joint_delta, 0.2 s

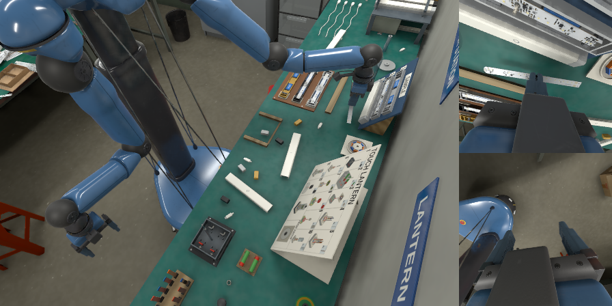R joints 72 -11 127 0 -113 -72, 167 -483 68, 1 -5 -100, 0 -100 5, 94. L joints 30 38 59 0 -96 -12, 575 504 59, 0 0 -100, 32 -95 0, 2. Torso joints 599. Base. Camera 727 -350 908, -41 37 -83, 78 61 -12

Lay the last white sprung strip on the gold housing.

L521450603499446664498 B500500500
